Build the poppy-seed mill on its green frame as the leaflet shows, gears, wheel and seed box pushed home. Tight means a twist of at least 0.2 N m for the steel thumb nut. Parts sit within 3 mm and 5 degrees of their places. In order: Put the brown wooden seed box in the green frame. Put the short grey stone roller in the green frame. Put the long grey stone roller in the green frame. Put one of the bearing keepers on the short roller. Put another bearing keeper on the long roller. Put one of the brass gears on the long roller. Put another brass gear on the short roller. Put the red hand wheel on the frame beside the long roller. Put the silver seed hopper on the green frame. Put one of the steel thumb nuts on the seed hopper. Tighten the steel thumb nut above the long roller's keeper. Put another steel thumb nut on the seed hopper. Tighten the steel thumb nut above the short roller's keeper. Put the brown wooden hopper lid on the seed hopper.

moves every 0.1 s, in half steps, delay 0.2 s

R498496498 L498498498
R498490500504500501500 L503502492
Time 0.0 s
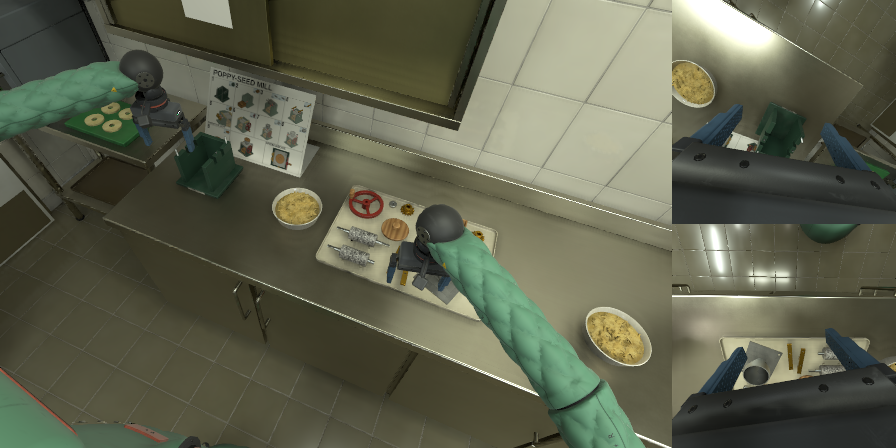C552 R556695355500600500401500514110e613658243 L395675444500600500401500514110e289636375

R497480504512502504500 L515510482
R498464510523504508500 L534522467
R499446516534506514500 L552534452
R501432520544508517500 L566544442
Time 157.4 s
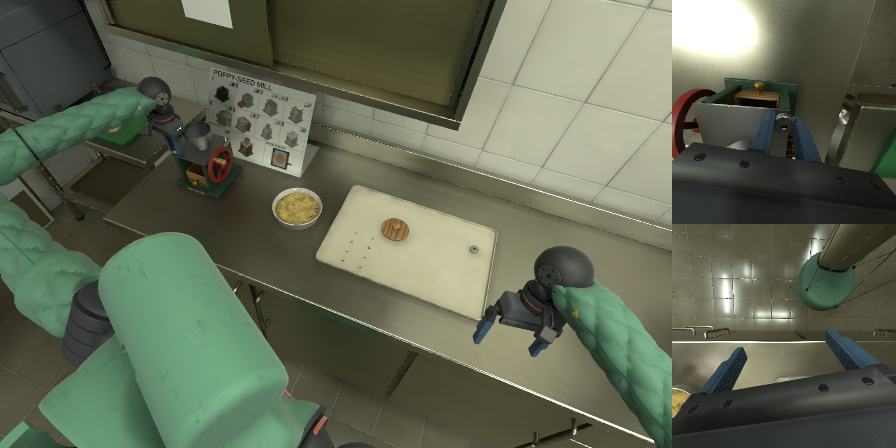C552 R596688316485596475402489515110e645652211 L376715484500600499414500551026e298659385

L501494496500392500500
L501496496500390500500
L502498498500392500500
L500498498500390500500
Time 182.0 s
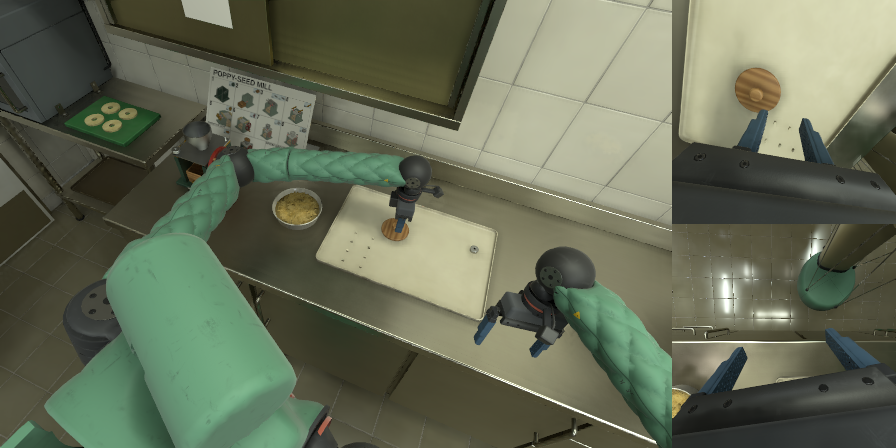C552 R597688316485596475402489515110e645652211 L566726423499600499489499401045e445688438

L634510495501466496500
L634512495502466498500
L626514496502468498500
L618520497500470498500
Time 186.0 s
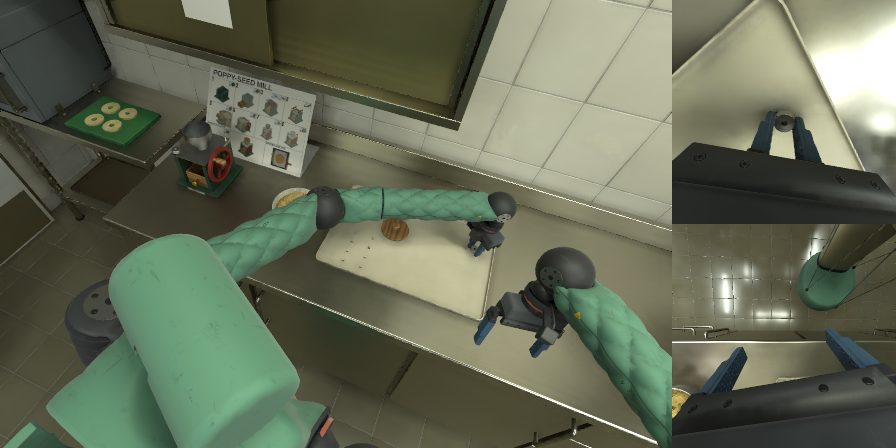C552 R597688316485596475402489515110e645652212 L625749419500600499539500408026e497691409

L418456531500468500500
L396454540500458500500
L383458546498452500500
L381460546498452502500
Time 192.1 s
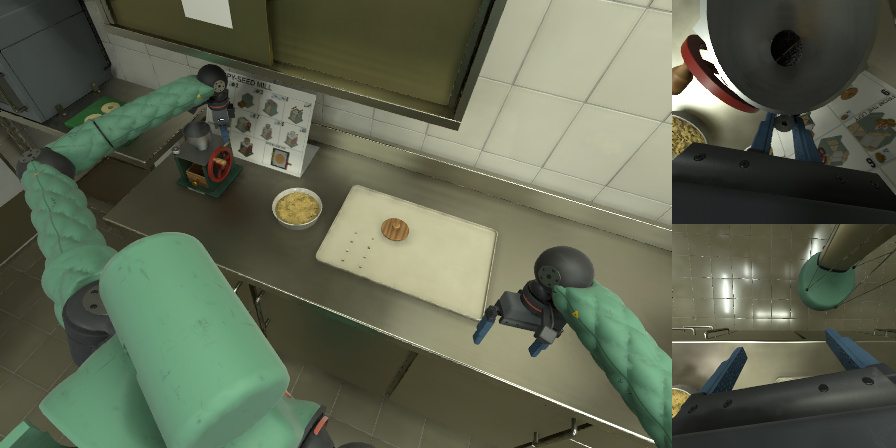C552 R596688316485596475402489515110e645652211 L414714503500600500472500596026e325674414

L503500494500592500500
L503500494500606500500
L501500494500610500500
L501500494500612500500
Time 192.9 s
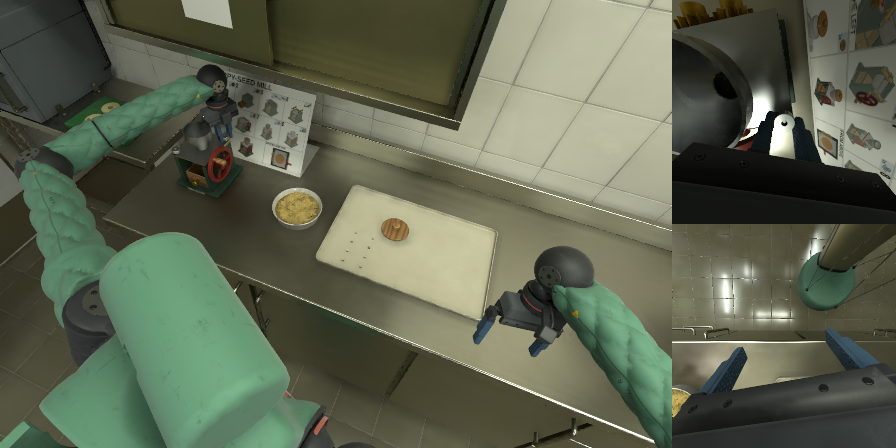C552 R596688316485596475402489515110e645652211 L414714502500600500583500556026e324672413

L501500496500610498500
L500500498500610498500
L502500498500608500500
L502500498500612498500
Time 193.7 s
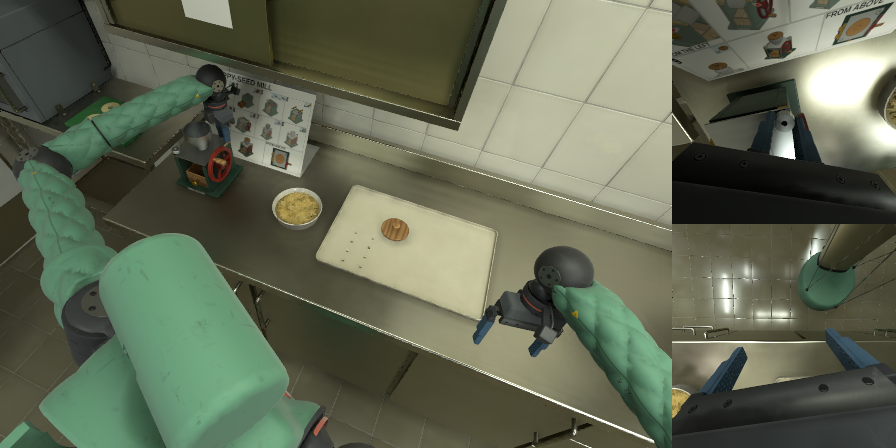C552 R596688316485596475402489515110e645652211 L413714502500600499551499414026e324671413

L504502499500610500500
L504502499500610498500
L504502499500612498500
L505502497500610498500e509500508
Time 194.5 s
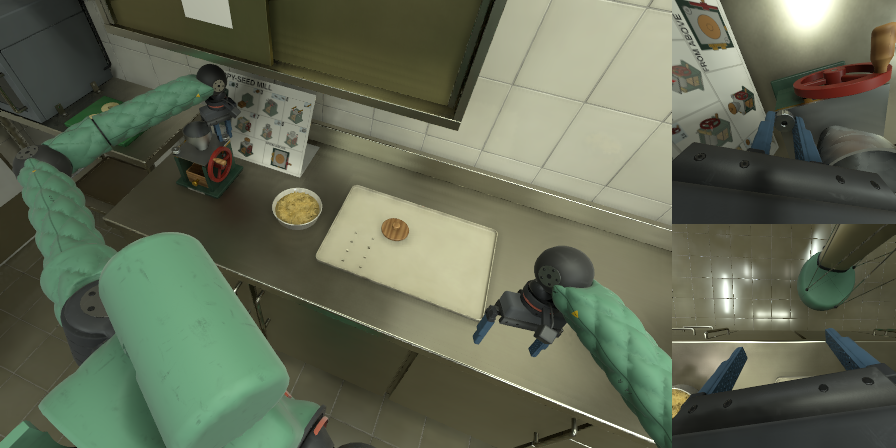C552 R596688316485596475402489515110e645652211 L413714503499600500411499453026e325671414

L505502495500612500500e509500508
L505502495500602500500
L505502495500588500500
L505502495500558500500
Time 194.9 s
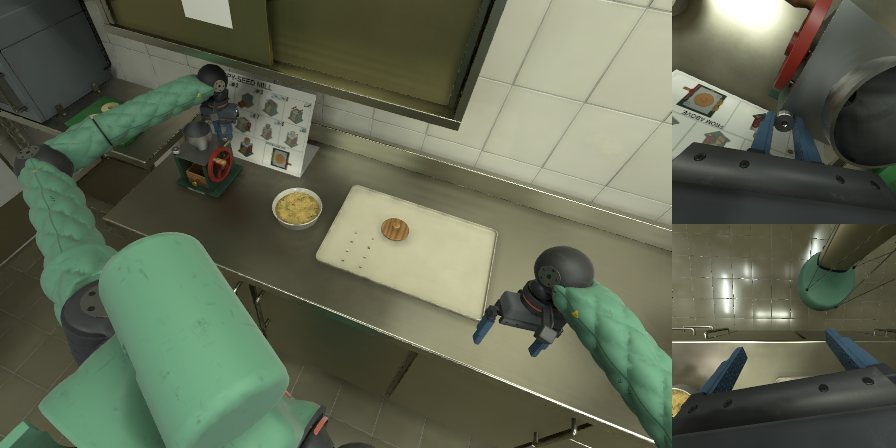C552 R596688316485596475402489515110e645652211 L414714503499600500405499531026e325671414

L505502495500524500500
hold
hold
L501500494500456498510
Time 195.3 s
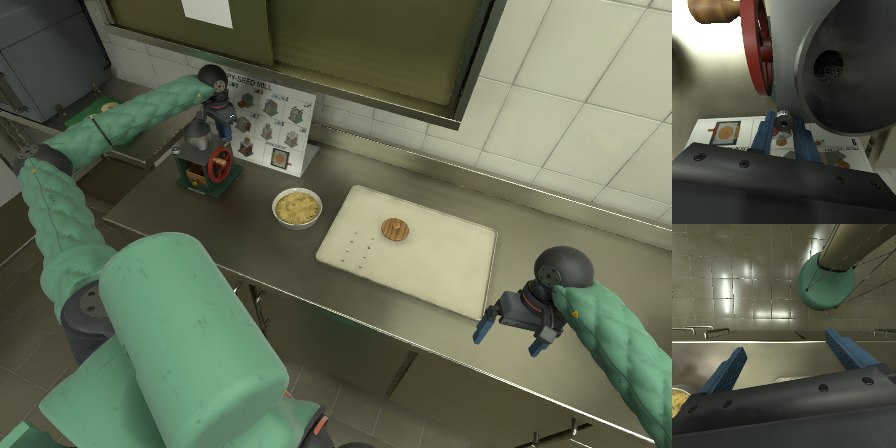C552 R596688316485596475402489515110e645652211 L414714503499600500421499561026e325671414

L501500494500410498500
L501500494498392500500
L501500494498390500500e509500508
L498496498500388500500
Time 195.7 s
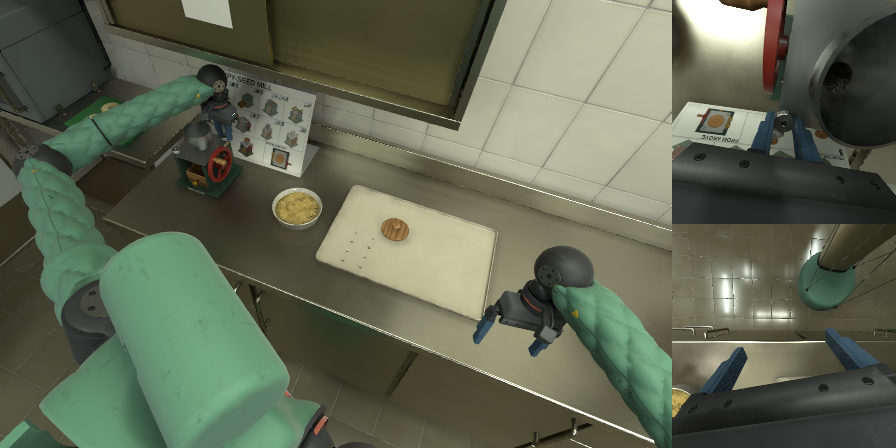C552 R596688316485596475402489515110e645652211 L414714503500600500403500525036e325672414

L498496498502390500500
L498498498500390498500
L500498498500390498500
L500498498500388500500
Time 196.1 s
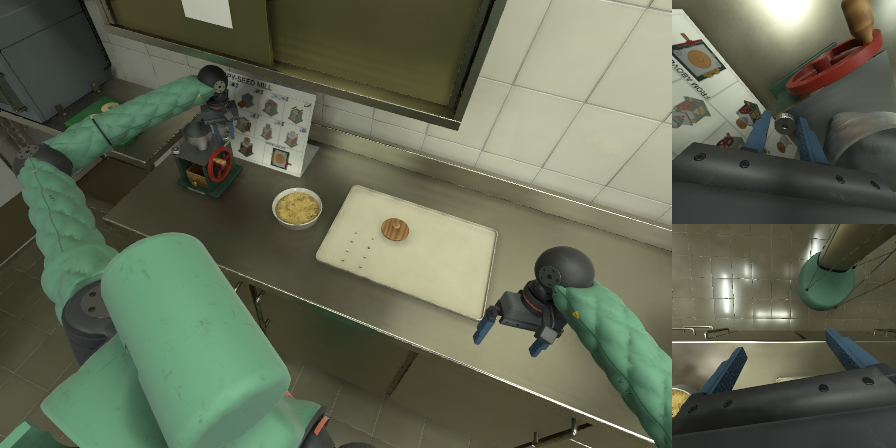C552 R596688316485596475402489515110e645652211 L414715503500600500415500447036e324671413

L501498496500390500500
L500496498500392500500e509498508
L500494498500390500500
L500494498500390500500
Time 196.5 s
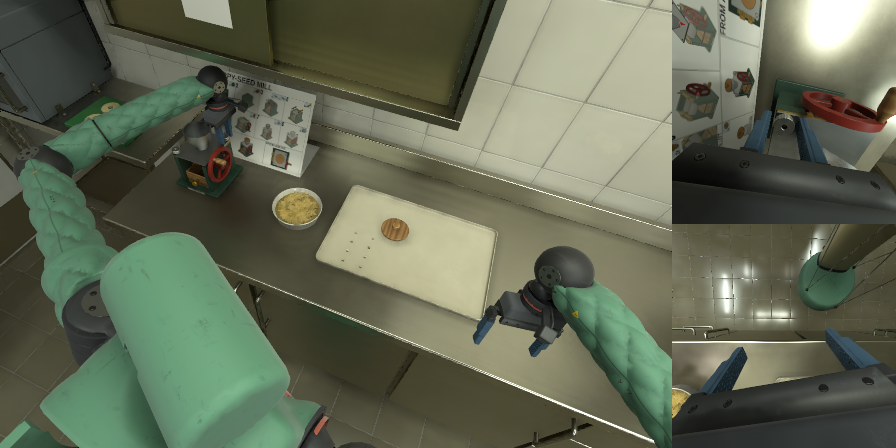C552 R596688316485596475402489515110e645652211 L414715503500600500481500402036e324672413

L499498496500392500500
L498498498500392500500
L500496498500392500500
L500496498500392500500
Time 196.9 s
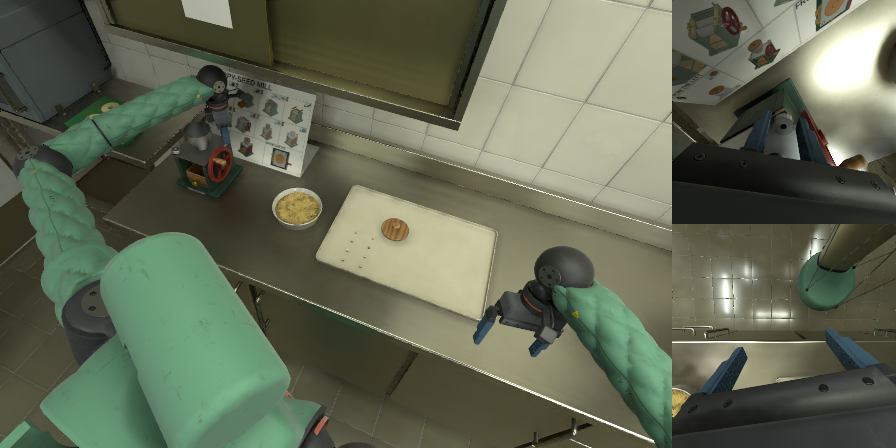C552 R596688316485596475402489515110e645652211 L414715503500600500559500419036e324672413

L501496496500392500500
L501498496500392500500
L500498498500390500500e509498508
L500496498500390500500
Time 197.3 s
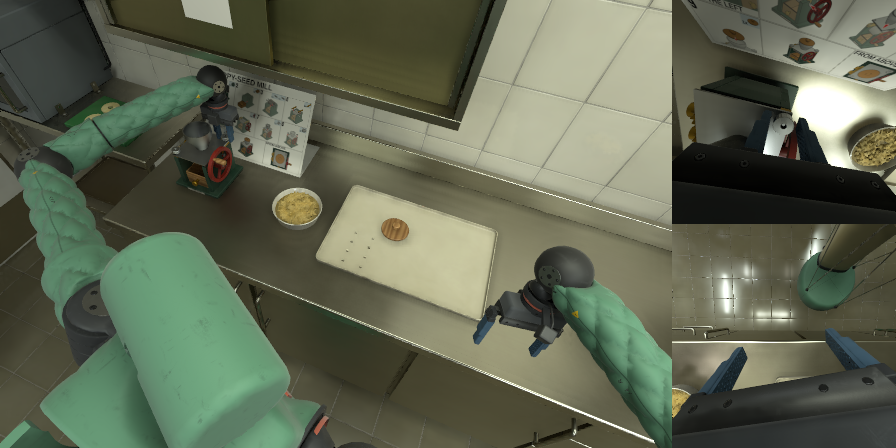C552 R596688316485596475402489515110e645652211 L414715503500600500599499486036e324673413

L500494498500390500500
L501496496500392500500
L500498498500392500500
L498498498500394500500
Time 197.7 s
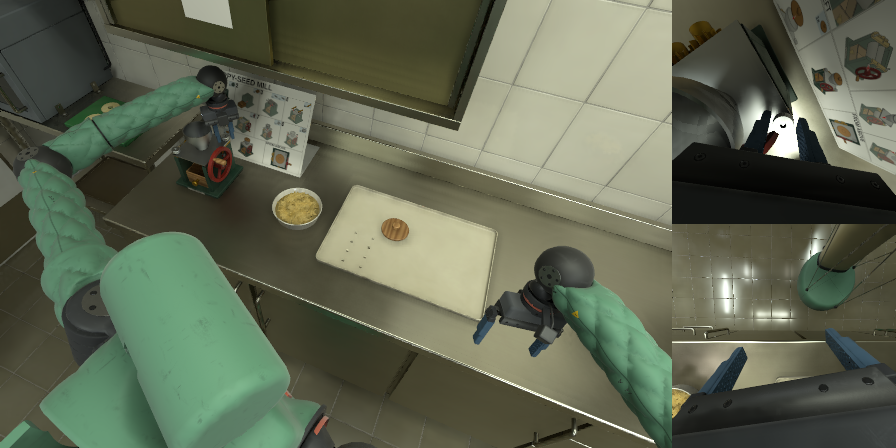C552 R596688316485596475402489515110e645652211 L414715503500600500578500563036e324672413

L500496498500392500464
L501494496500448500500
L501496496500534500500
L498498498500590500500
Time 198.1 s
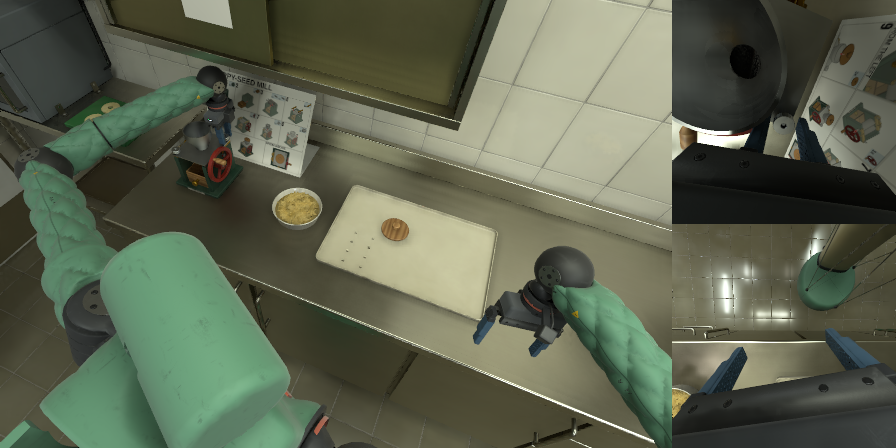C552 R596688316485596475402489515110e645652211 L414715503500600500514500599036e324673413

L498498498500606500500e511496510
L500498498500610500500
L500496500500612500500
L500496500500610500500
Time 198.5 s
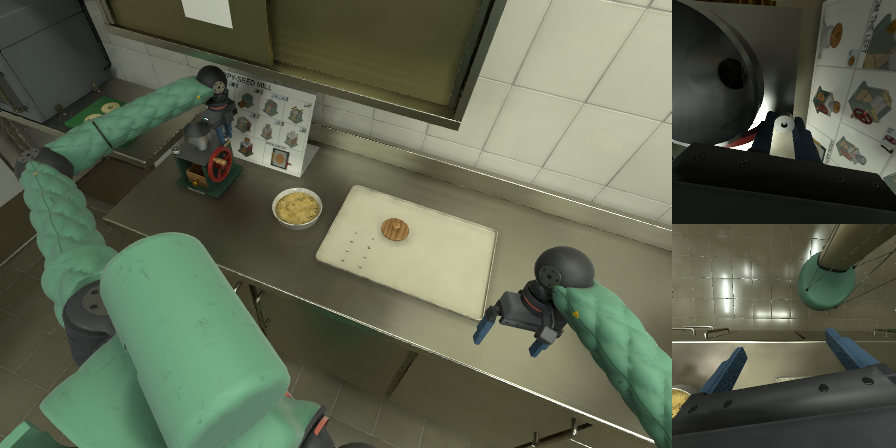C552 R596688316485596475402489515110e645652211 L414715502500600500569500572025e324672413

L500496500502608500500
L500496500502610500500
L502496500502608500500
L502496500502610500500
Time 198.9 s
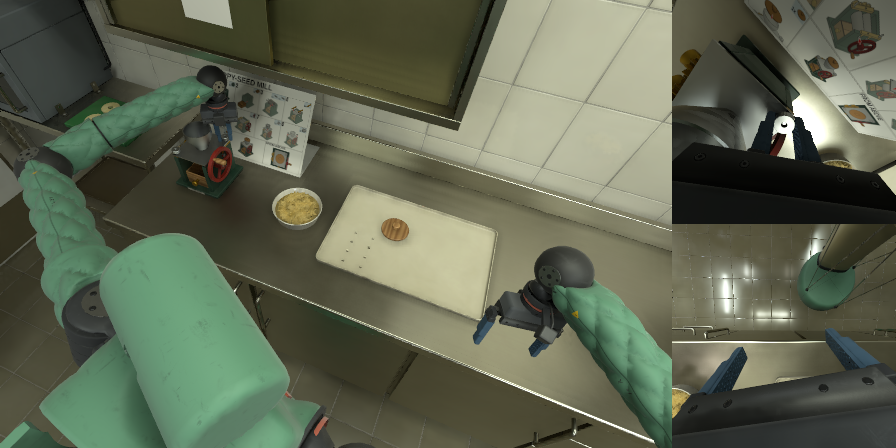C552 R596688316485596475402489515110e645652211 L413715502500600499600500499025e324673413

L502496500500610498500e509498508
L502496500500610498500
L502496498502610498500
L504496499502610498500
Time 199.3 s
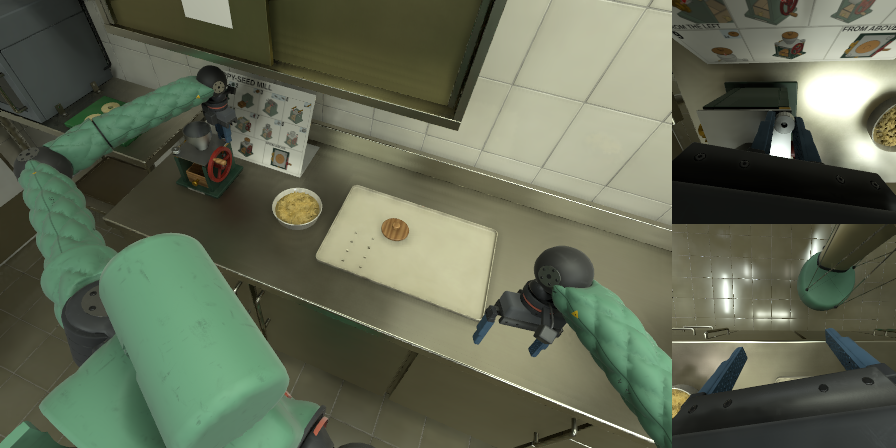C552 R596688316485596475402489515110e645652211 L413715502500600499568499427025e324672413

L504496499500610500500
L504496499500608500500
L505496497500608498500e509498508
L505496497500610498500
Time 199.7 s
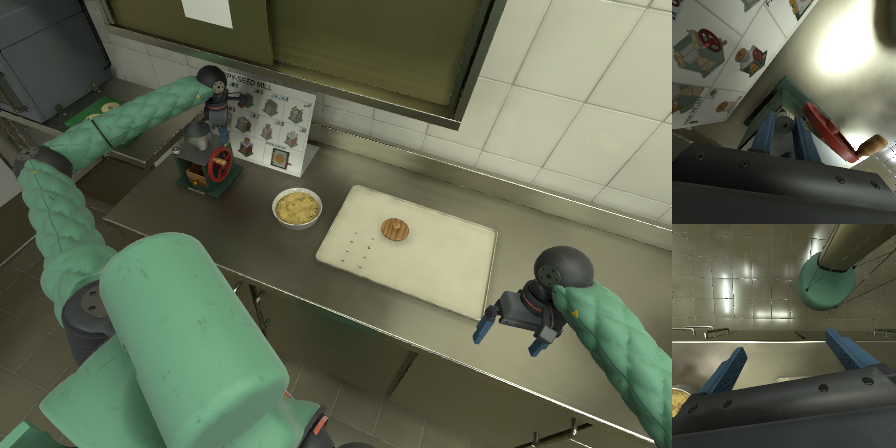C552 R596688316485596475402489515110e645652211 L413715503499600499494499400025e324672414

L505496497500610498500
L505496497500610498500
L505496497500610498500
L505496495500610500500
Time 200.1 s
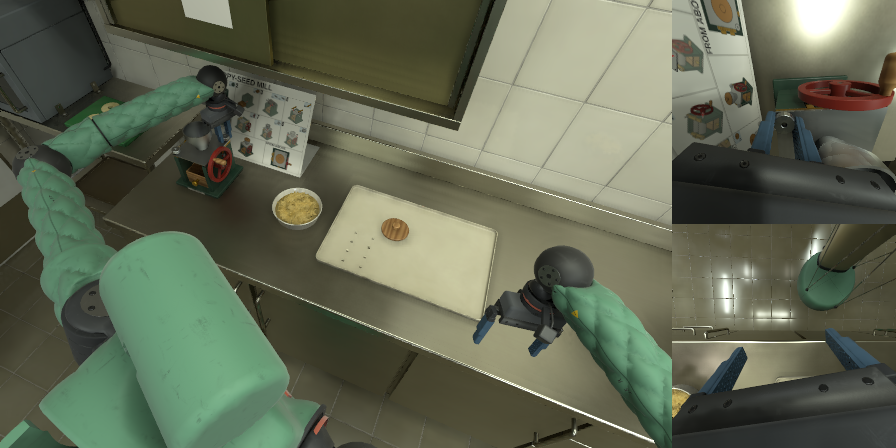C552 R596688316485596475402489515110e645652211 L413715503500600500431500428025e324671413

L503496494500610500500
L503496494500612498500e511498510
L503496494500610500500
L503496494500594500500
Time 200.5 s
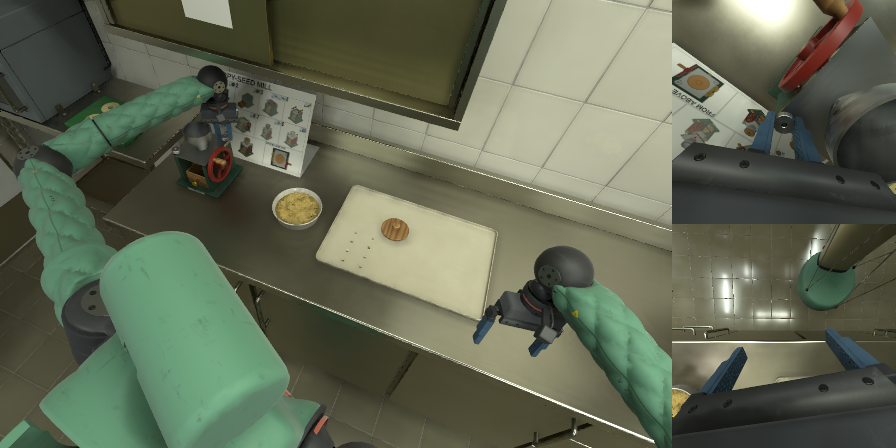C552 R596688316485596475402489515110e645652211 L413715503500600500401500511025e324671413

L501496494500556500500
L501496496500520500500
hold
hold
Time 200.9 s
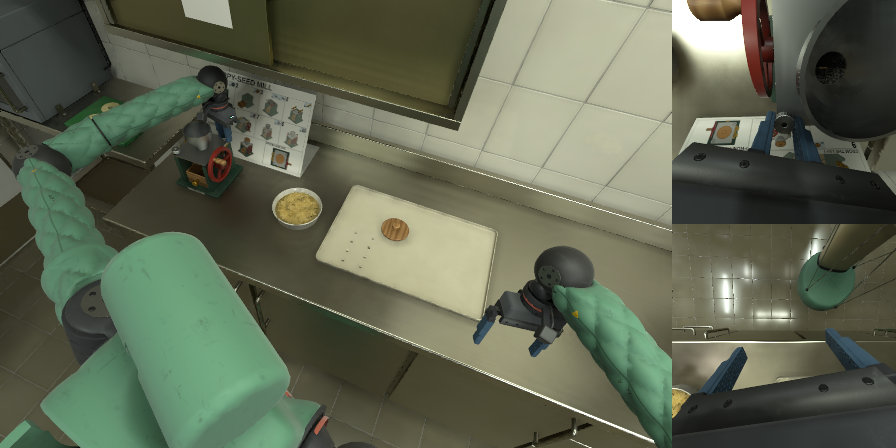C552 R596688316485596475402489515110e645652211 L414715503500600500421500561025e324671413

L501496496500454500510
L501496496500410500500
L501496496498392500500
L501496496500390500500e509498508
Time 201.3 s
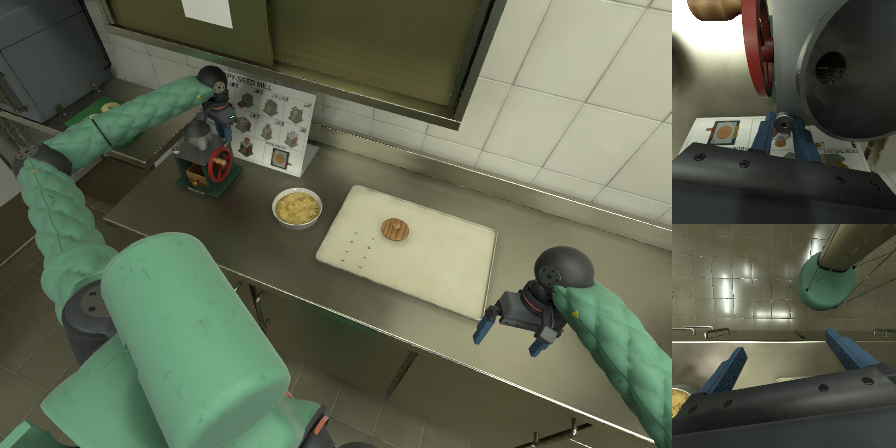C552 R596688316485596475402489515110e645652211 L414715503500600500409500542025e324671413

L501496496500388500500
L500496498500390498500
L500498498500392500500
L500496498500390500500
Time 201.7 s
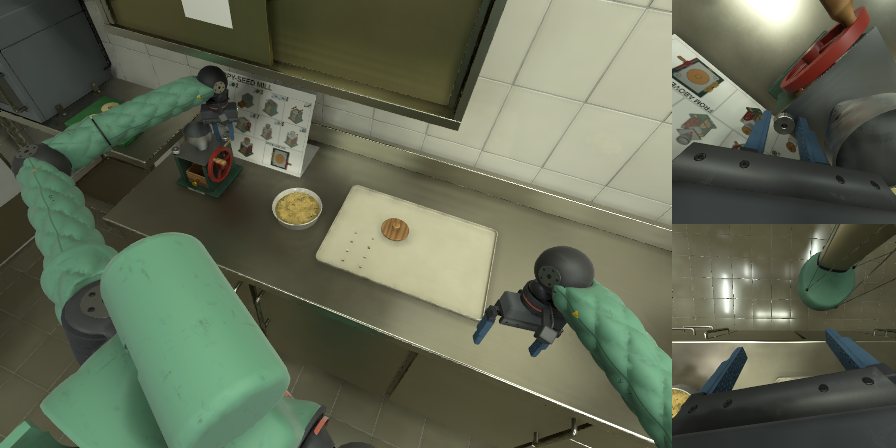C552 R596688316485596475402489515110e645652211 L414715503500600500407500464035e324671413

L500496498500390500500
L500496498500392500500
L501498496500390500500
L501496496500390500500
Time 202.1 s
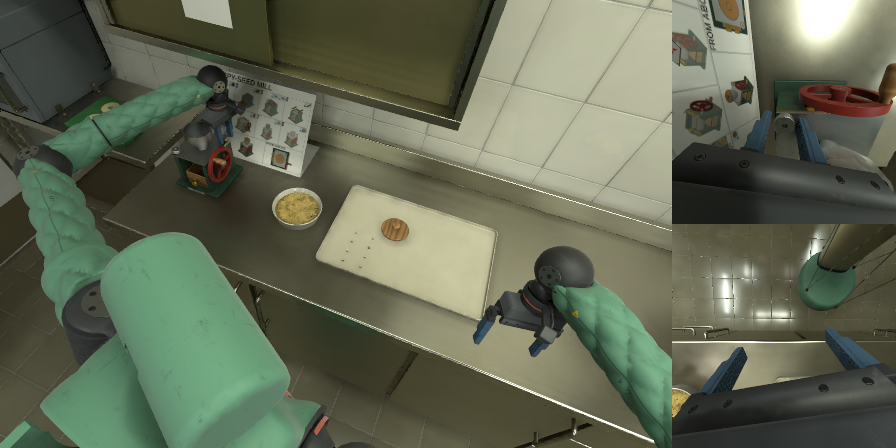C552 R596688316485596475402489515110e645652211 L414715503500600499462500408035e324672414

L500496498500390500500e509498508
L500496498500392500500
L498494498500392500500
L499498496500390500500
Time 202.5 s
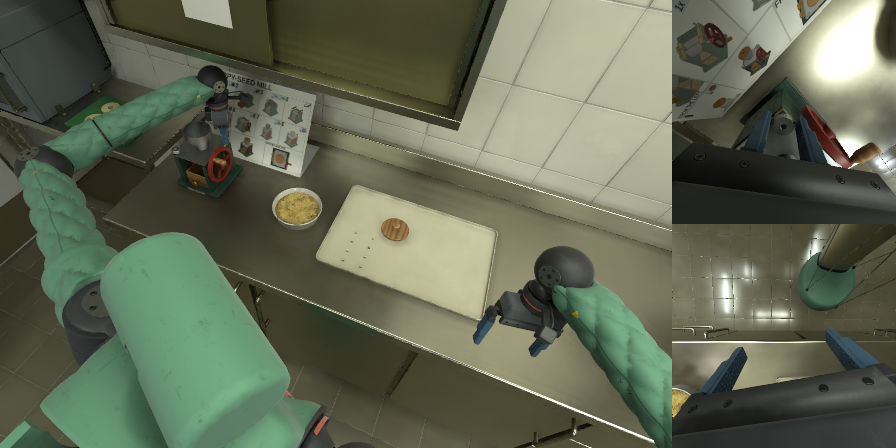C552 R596688316485596475402489515110e645652211 L414715503500600499540499408035e324671414

L500498498500390500500
L500496498500390500500
L500496498500392500500
L500496498500394502500
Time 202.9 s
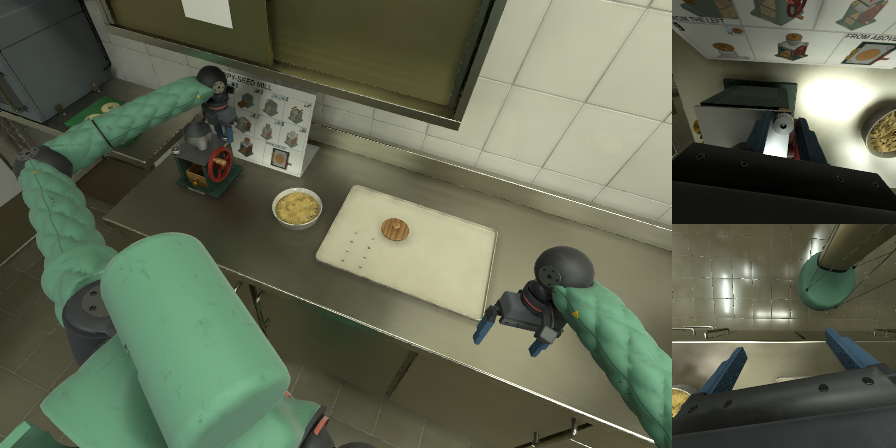C552 R596688316485596475402489515110e645652211 L414715503501600499594499467035e324672413

L501496496500390502500
L501496496500390500500e509500508
L500496498500390500500
L500494498500390500500
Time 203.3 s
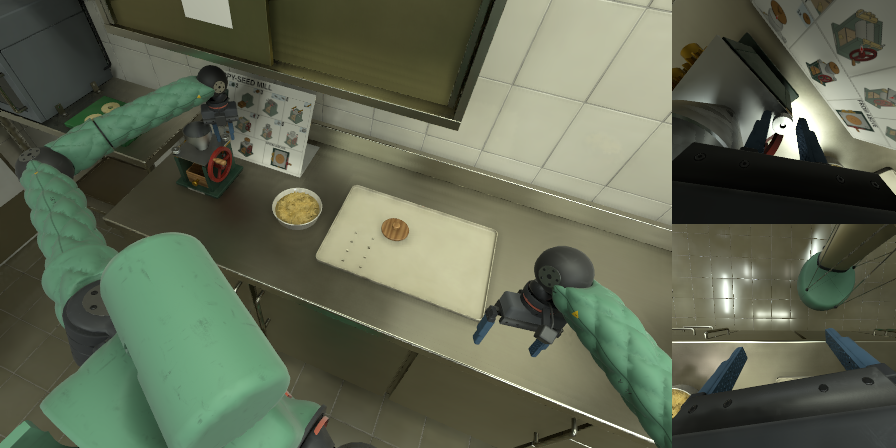C552 R596688316485596475402489515110e645652211 L414715503500600500589500545035e324673413

L501498496500390500500
L500498498500392500465
L500496498500448500500
L498496498500534500500
